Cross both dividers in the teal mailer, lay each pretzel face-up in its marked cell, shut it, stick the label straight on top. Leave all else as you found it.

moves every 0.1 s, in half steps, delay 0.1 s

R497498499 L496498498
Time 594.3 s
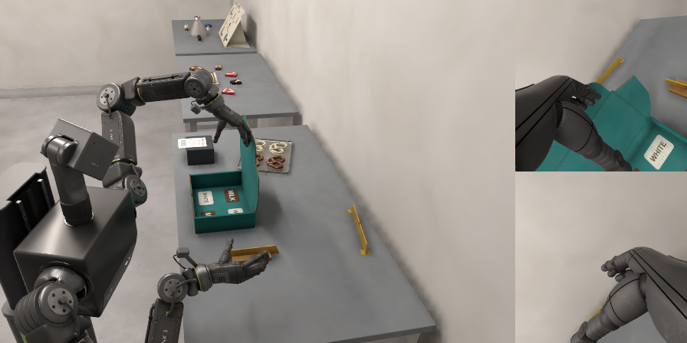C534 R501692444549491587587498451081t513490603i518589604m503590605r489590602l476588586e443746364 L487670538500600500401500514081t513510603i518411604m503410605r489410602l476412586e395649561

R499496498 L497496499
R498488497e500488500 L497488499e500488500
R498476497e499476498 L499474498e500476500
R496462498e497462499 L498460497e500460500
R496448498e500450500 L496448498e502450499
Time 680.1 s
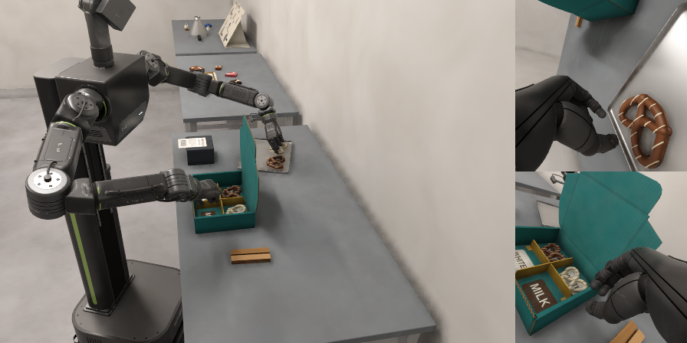C534 R469704509499594533576479562014t513526605i520552605m506552605r492534556l482533550e385659451 L529729631542591498505500600015t512480605i513442605m505463562r492467555l482466549e445678681

L497562499
L497580499
L498572501
L496548500
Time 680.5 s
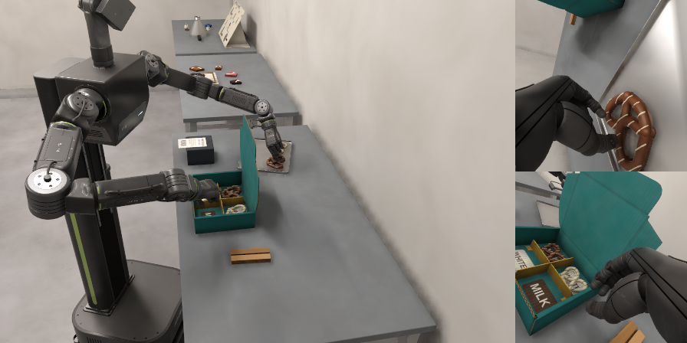C534 R469704509499594533576479562014t513526605i520552605m506552605r492534556l482533550e385659451 L529738631542591497505501600015t512480605i513442605m505463562r492467555l482466549e445681679

L496524500
hold
hold
hold
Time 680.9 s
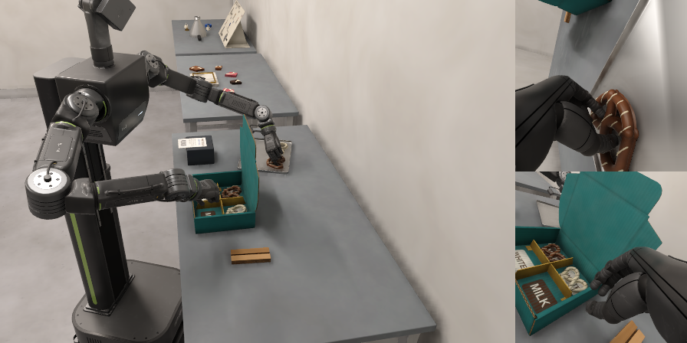C534 R469704509499594533576479562014t513526605i520552605m506552605r492534556l482533550e385659451 L528742631542591498505500600015t512480605i512442605m505463562r492467555l482466549e445684677

hold
Lt501494500i500506500l501501501
L498500501
Lt501494500
Lt501494500i501506500
Lt501494500i501506500
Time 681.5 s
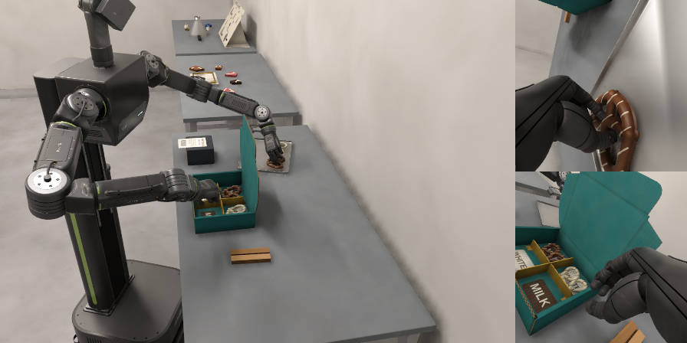C534 R469704509499594533576479562014t513526605i520552605m506552605r492534556l482533550e385659451 L528742631542591498505500600008t512475605i513446606m505463562r492467555l482467550e445684677

Lt501494500i501507500
Lt501496498i501505498
Lt501492497i502510496m500500498r500499498l500500498
L498490501t501491497m500500497r500500497
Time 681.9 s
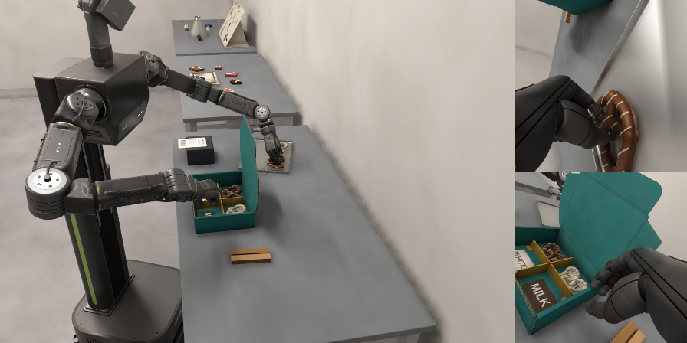C534 R469704509499594533576479562014t513526605i520552605m506552605r492534556l482533550e385659451 L528742631542591498505500600005t512473605i513448607m505463562r492467555l482467550e445684677

L498468501t501490497i502510497
L498446501t501491498i501508498m500500497r500500498l501500498
L498434501t500493499i500506499m500500497r500500498
L498440501
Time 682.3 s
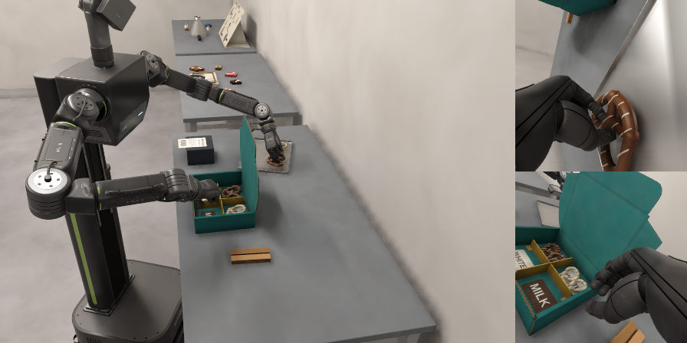C534 R469704509499594533576479562014t513526605i520552605m506552605r492534556l482533550e385659451 L528739631542591498505500600004t513473605i514449606m505463559r492466553l482467548e445683678

L497462499r500499499l500499499
Lt501493498i501507498
hold
hold
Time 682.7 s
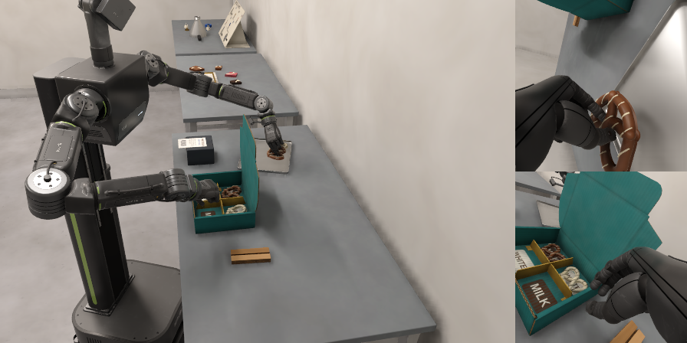C534 R469704509499594533576479562014t513526605i520552605m506552605r492534556l482533550e385659451 L528731631542591498505500600004t512473605i513449606m505463557r492466551l482467546e445680680

hold
hold
hold
L460472503502504511500
L421448504503506521500
